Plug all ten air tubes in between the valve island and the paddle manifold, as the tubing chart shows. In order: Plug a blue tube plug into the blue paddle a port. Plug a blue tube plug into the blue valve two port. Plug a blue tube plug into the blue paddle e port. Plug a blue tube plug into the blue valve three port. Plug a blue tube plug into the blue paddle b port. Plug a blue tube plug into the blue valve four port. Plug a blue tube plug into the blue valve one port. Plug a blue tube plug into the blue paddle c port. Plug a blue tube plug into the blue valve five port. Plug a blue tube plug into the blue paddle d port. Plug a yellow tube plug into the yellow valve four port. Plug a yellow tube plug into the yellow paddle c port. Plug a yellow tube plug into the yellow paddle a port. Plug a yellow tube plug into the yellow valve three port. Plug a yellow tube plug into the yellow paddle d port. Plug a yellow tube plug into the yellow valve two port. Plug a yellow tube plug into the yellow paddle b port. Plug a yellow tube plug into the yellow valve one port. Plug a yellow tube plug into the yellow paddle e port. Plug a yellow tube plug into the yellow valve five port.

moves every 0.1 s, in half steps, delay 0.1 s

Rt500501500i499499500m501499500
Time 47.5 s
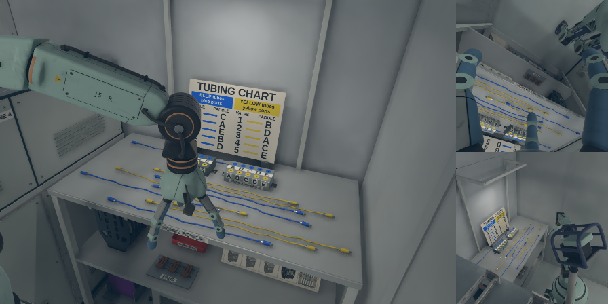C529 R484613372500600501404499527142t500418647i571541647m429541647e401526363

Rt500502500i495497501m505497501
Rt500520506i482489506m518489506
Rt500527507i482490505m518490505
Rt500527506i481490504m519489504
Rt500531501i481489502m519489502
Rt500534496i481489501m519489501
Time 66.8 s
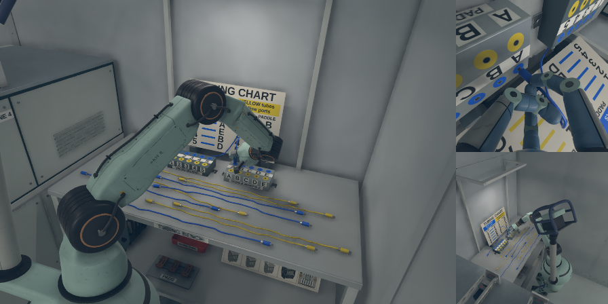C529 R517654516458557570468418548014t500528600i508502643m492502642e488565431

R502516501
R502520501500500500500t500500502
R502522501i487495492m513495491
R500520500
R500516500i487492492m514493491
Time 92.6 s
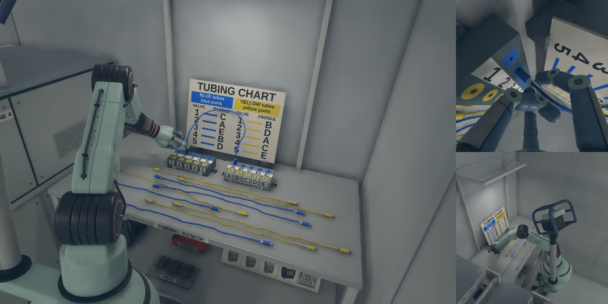C529 R463656535577558527554418520026t500528602i516506641m484506641e425562454

Ri499502503m501502503
Ri498501503m502501503
hold
Rt500500501
hold
Rt500500502
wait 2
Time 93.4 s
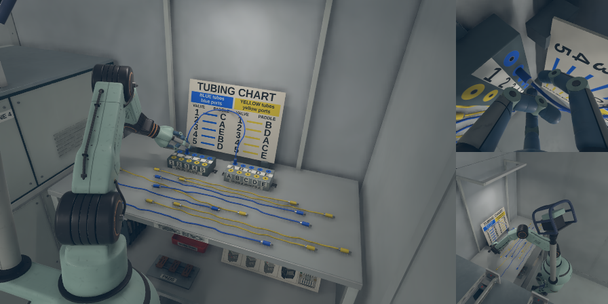C529 R463656535577558527554418520029t500528602i517509647m483510647e425562454

R498494499
R494486498
R487482496
R478482491
R464482487
R453482483
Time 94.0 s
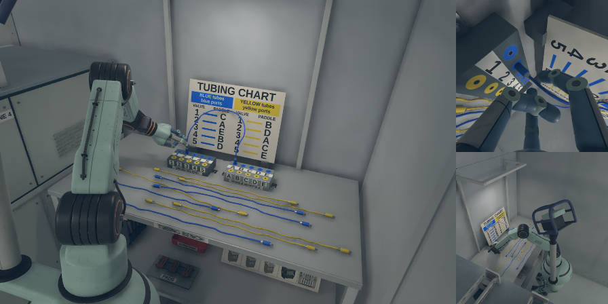C529 R460653534577558527554418520029t500528602i517509647m483510647e424560453

R446484479
R445484475
R464482453492498498500
R490482430483492495500
R538490424467484492500
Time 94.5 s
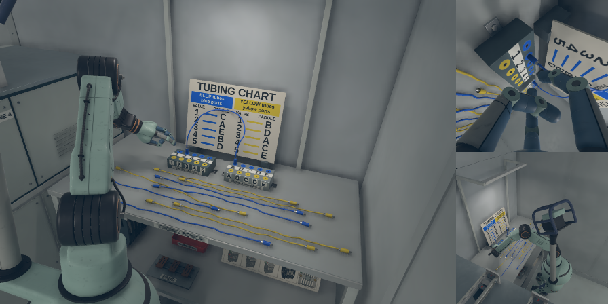C529 R447648526577558526553418523029t500528602i517509647m483510647e419555447

R582502431449480488500
R605508438435476486500
R608508443428470488500
R607508445425466491500
R604510446425464493500
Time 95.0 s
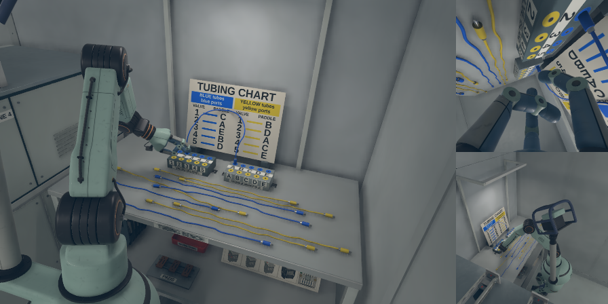C529 R468648508579560515535437569029t500528602i517509647m483510647e428546440

R604510446422462495500
R601508450423460497500
R599510449424458502500
R598510449425458504500
R600508447425458506500
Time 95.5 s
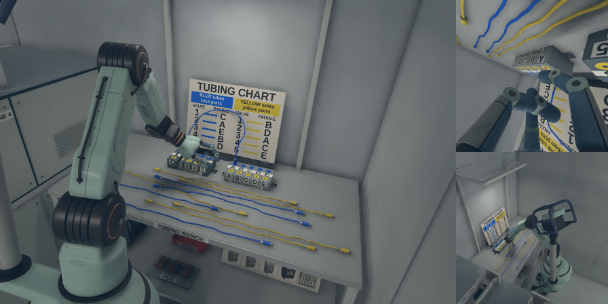C529 R497651493578563500499500600029t500528602i517509647m483510647e441545438

R602508448425456506500
R604510446428456509500
R604510446432460510500
R607510445436462512500
R604510446442466511500
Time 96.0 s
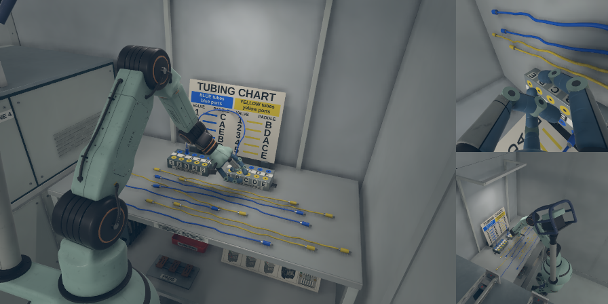C529 R528654477575565486457564564029t500528602i517509647m483510647e458547435

R604510446450472512500
R597512450459476510500
R582518458469484507500
R566522468478490504500
R549526477487494502500
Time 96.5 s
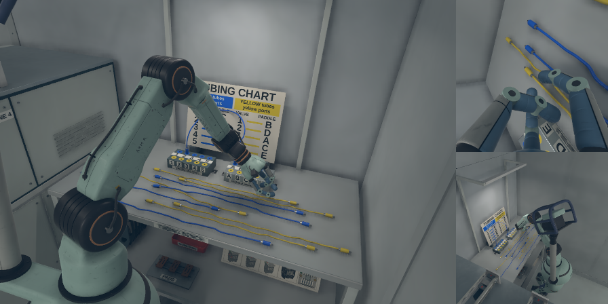C529 R552657464572565477440576526029t500528602i517509647m483510647e469552434

R531524487
R514514494
R503506499
hold
hold
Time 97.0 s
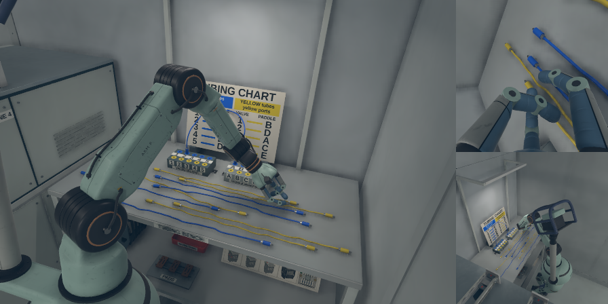C529 R560662461572564475439576520029t500528602i517509647m483510647e475556435

R512502495
R524506489500502500500
R532510485
R536514484
R534516483501502498500
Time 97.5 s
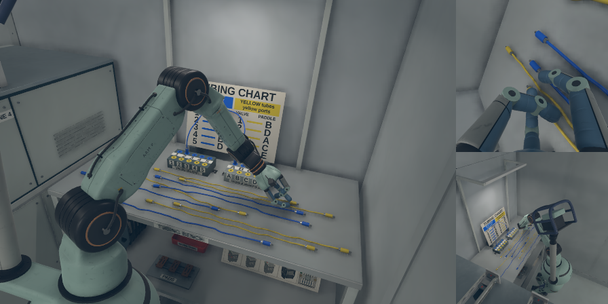C529 R564663459572564475439576521029t500528602i517509647m483510647e477558435

R529516486
R520518489
R511518491
R500512481
R490504472
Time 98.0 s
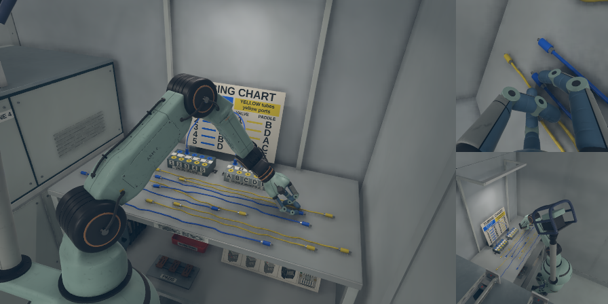C529 R571668455572564474440577522029t500528602i517509647m483510647e482562435

R487500488
R491500510
R495500515
hold
hold
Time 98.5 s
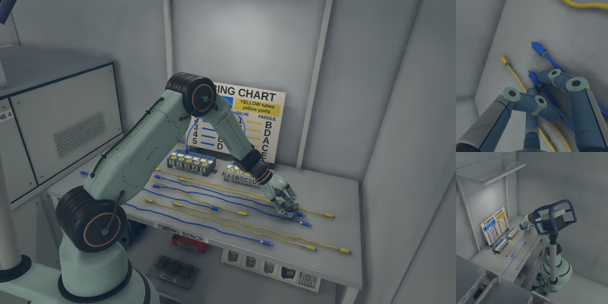C529 R569668454573564474440577522029t500528602i517509647m483510647e482561434

hold
R502504501500506500500
R505506504501512503500
R503510503
R501512503500502500500
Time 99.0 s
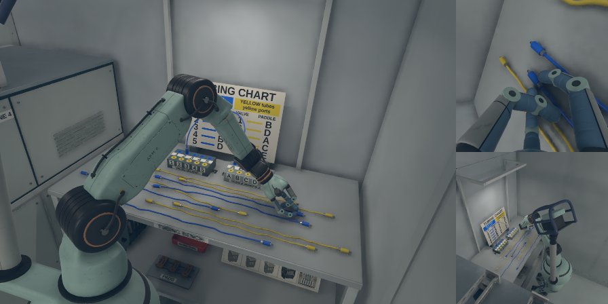C529 R570669454570565471440576525029t500528602i517509647m483510647e483563436

R500510500
R500508500
Ri500501500
Ri500503501
R501504498i499505501
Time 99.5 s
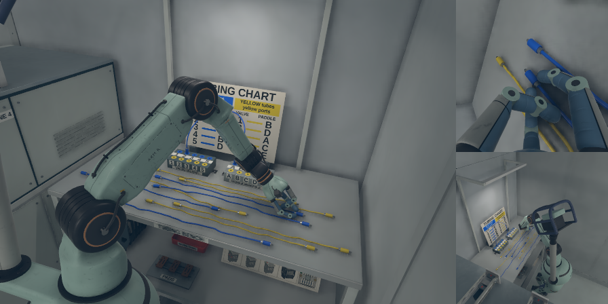C529 R569671454571565471441576525027t500528602i517508646m483508646e483564436

Ri499507502
Ri498504501m507498500
Ri490500500
Ri490501500
Ri489501500
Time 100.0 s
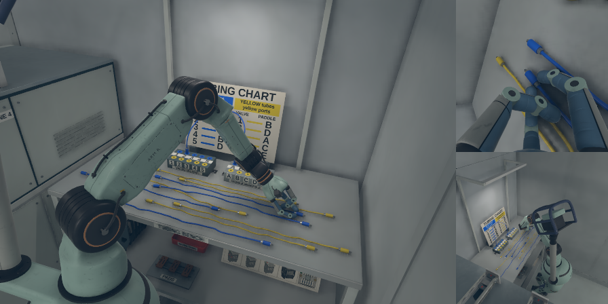C529 R569671454571565471441576525024t500528602i515507647m487506647e483564436

Ri489500499m504500499
Rm507501499
Ri493500498m509501498
Ri496501497m511502497
Ri503503499m513502496
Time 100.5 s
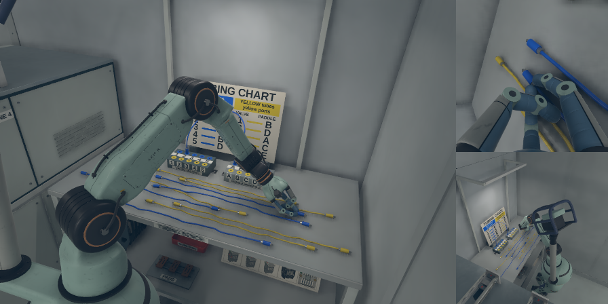C529 R569671454571565471441576525018t500528602i507506648m488505648e483564436

Rt500500498i507505500m514502495
Ri508504500m514502494
Ri505504499m510502494
Ri500504498m504502496
Ri493503498m497501499
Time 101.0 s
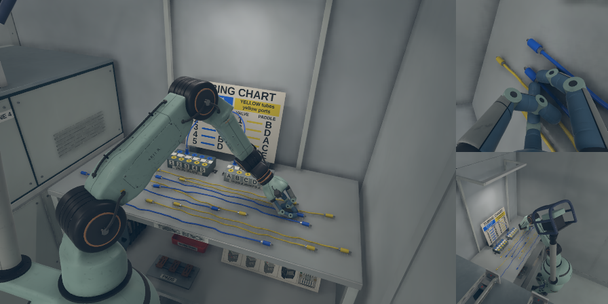C529 R570671454571565471441576525020t500528600i517507647m497506644e483564436

Rt500500501i489500500m505493494
Ri482495491m511486489
Rt500500502i482495491
Ri483497491m513492490
Ri487499495m513500493
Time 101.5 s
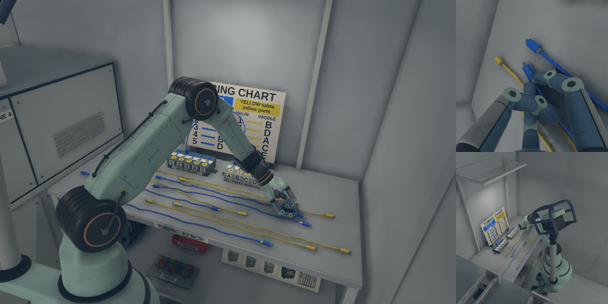C529 R570671454570565471440576525015t500528602i510505644m495495640e483564436

Rt500500498i488496494m510499494
Ri494496496
hold
hold
hold
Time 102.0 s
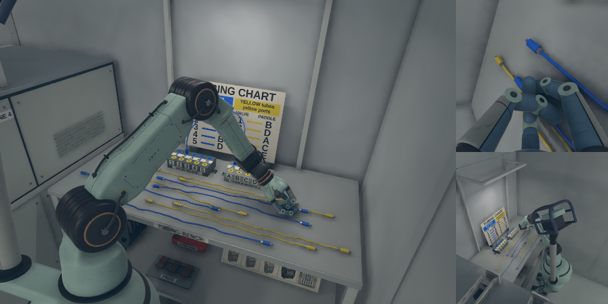C529 R570671454570565471440576525014t500528600i499505640m507491631e483564436

R500490500t500500501
R500482500
Rt500500502
R500496500
hold
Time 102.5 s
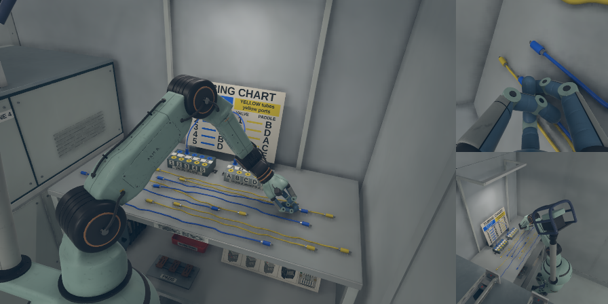C529 R569669454570565471440576525014t500528602i499505640m507491631e482563435

Rt500500498
Ri501498502m498504504
Ri512502503m488511510
Ri512502503m490510508
Ri511502502m490509507
Rt500500501i512504502m490509506
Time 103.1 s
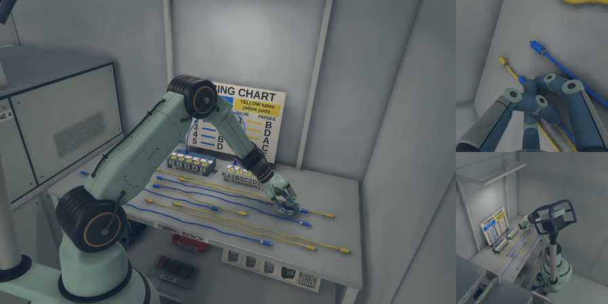C529 R570669454570565471440576525012t500528600i509507643m500498638e482563435

Ri512505502m489508505
Rt500500502i512506502m489507504
Ri512507501m489507503
Ri512507501m488507503
Rt500500498i512507501m488507502
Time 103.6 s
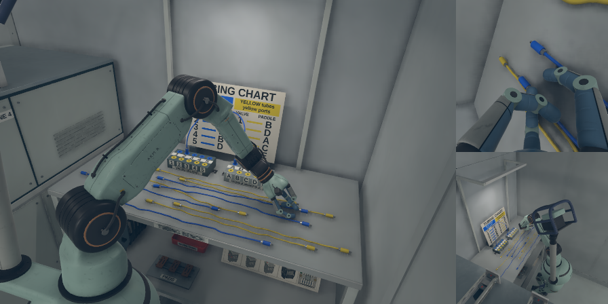C529 R570669454570565471440576525033t500528602i525514646m485509644e482563435

Rt500499498i509505501m488507502
Rm488507501
Ri507505500m488507500
Ri509507500m491506500
R498500499t500501501i510509500
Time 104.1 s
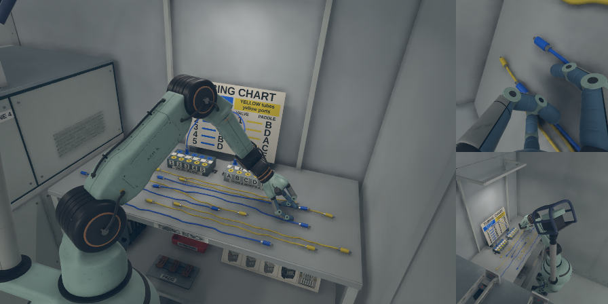C529 R570669454571565471441576525052t500527600i535519646m469517646e482563435

R491490503i509510500
R481478509t500501502i506509501
R469474513i500506501
R461478517i494496501
R464484516i493493500
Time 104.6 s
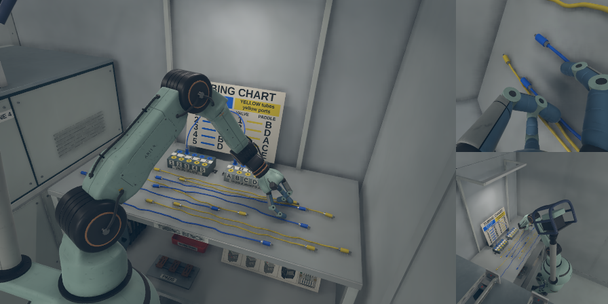C529 R564664456571565471441576525064t500529602i543529647m465520646e479559435

R471488514i494493499
R483494507i497495499
hold
hold
hold
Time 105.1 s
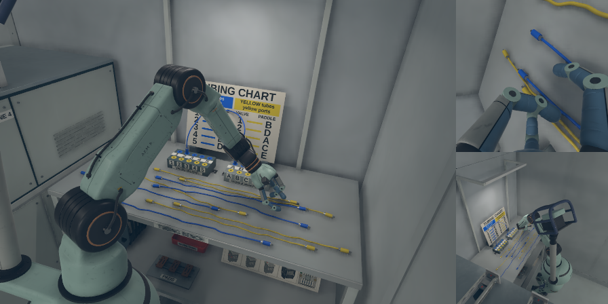C529 R559662459571565471440576525058t500529603i536521646m465520646e475556435

Ri493496500m507496500
Ri491495502m508495502
Ri491495502m508495502
Ri490495501m509495501
Ri488494499m511494499
Ri489494499m510494499
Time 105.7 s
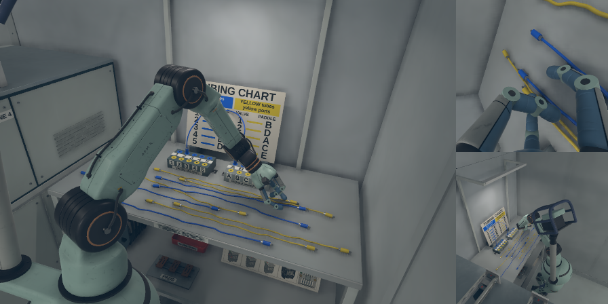C529 R559662459570565471440576525042t500529603i525515648m475515648e475556435

Ri493496499m507496499
hold
hold
R506494514500490500500
R513490525500480500500
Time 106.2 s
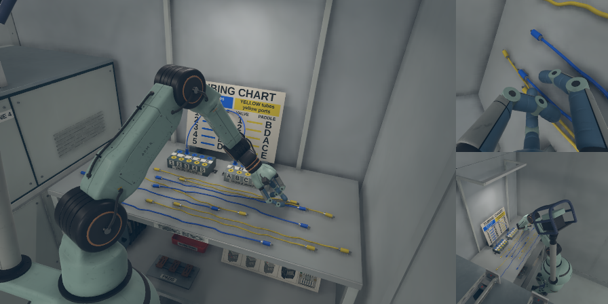C529 R559662459570565471440576525029t500529603i517510647m483510647e475556435

R516498528498484499500
R515506526
R509506518500498500500
hold
hold
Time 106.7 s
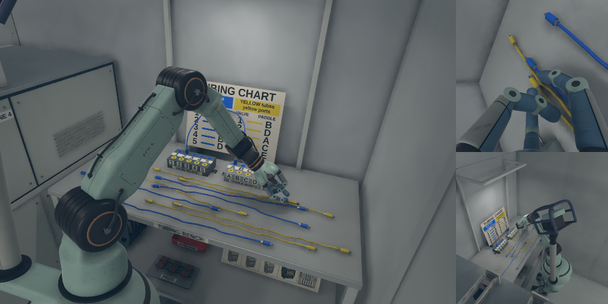C529 R563662465573564477438576518029t500529603i517510647m483510647e476558436

hold
R512502495
R524506491
R531508487
R534508485
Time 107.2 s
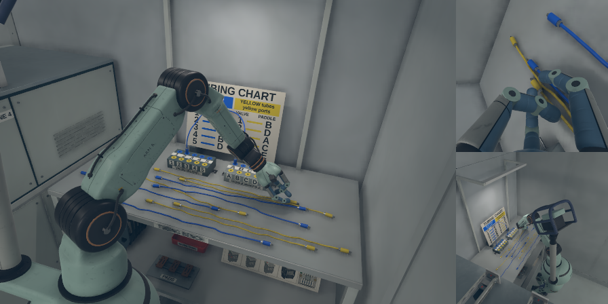C529 R565662464573564478438576518029t500529603i517510647m483510647e477559436

R534512485501498498500
R531514489
R521516492
R511518493
R500512481
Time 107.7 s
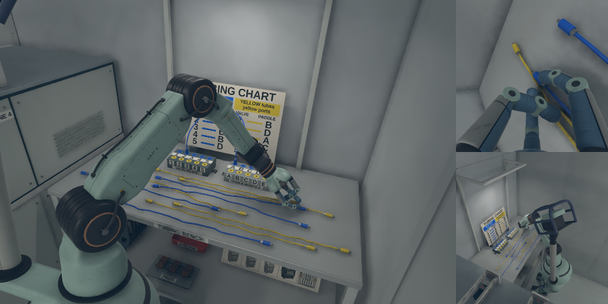C529 R573666461574564478439577518029t500529603i517510647m483510647e482563435

R491504468
R489500461
R488500465
R489500488
R490500512
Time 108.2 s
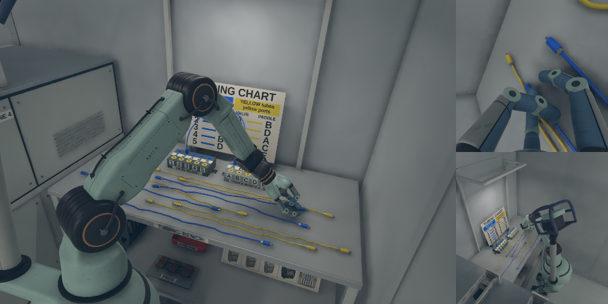C529 R571667453574564479439577518029t500529603i517510647m483510647e482560433

R493500515
hold
hold
hold
R507496511
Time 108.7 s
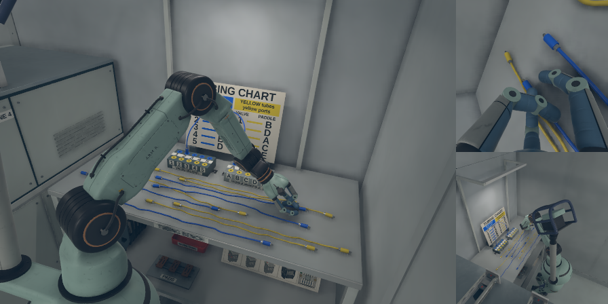C529 R570667455574564478439577518029t500529603i517510647m483510647e481560433

R512494521
R516496524499500502500
R518500522
R516508515
R509514505
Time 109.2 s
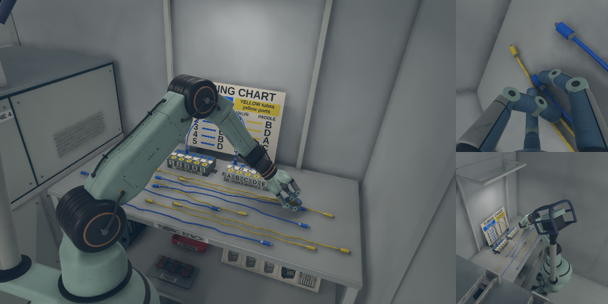C529 R574667460573565478438576518029t500529603i517510647m483510647e483562435

R500510485
R491504468
R488502459
R487500460m500501500
R488498486
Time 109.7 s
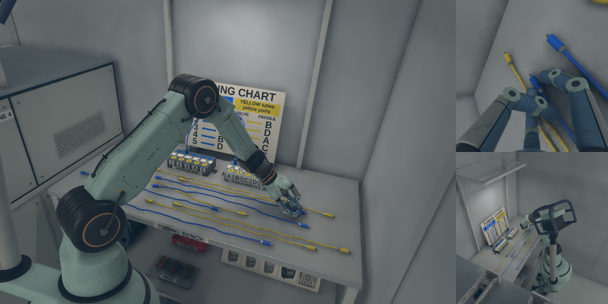C529 R573668453573564479438577518029t500529603i517510647m484509647e483561433

R491500510
R494500513
hold
R500500500
hold
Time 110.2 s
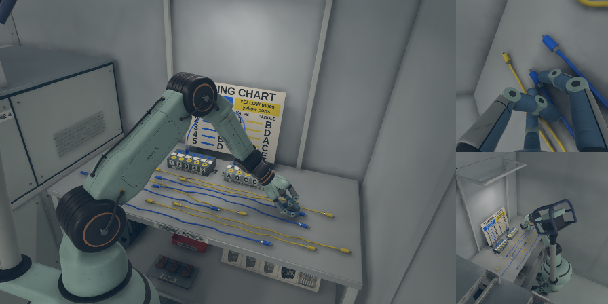C529 R571668454573564478438577518029t500529603i517510647m484510647e482561433

R499502502500502500500
R503504505500516500500
R505506506502528501500
R503510505500522500500
R499514502
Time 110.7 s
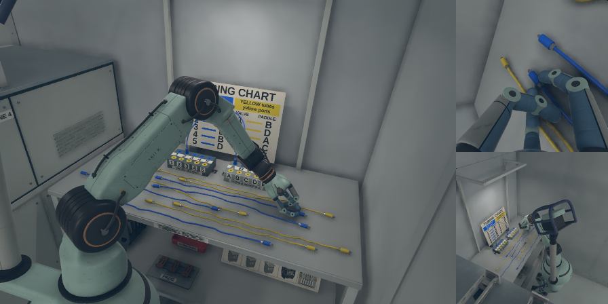C529 R572669455570565469441576526029t500529603i517510647m484510647e483564435

R500510500
R500506500
R500506500
Ri500503500m500502501
Ri500505500m500504501
Ri501507500m499505502
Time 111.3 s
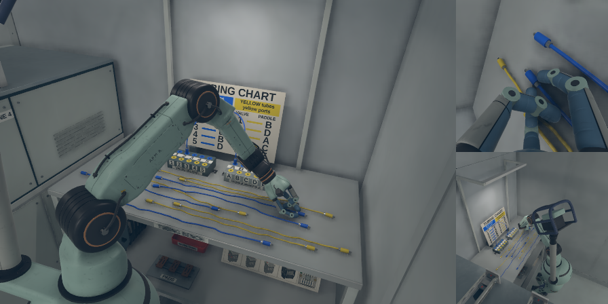C529 R571671455569564468442577527027t500529603i516508646m484508646e484566437

Ri490499501m509499501
Ri483493491m515494494
hold
Ri489496493m508497496
Ri492500496m507501497
Ri492501497
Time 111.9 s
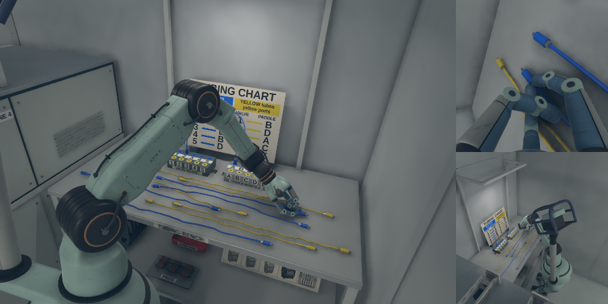C529 R571671455569564468442576527017t500529603i509503643m490504645e484566437

Rt500500499i493501497
Rt500499498
Rm508499497
hold
hold
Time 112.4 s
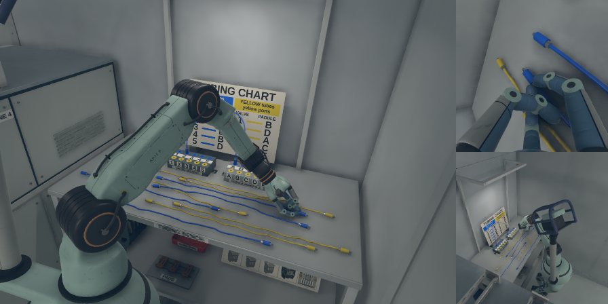C529 R571671455569564468442577527017t500528601i509505643m489505646e484566437

Ri489494495m510495496
Rt500501501i485491489m516492490
Rt500501502
Ri486496491m515496491
Ri486499492m514500493
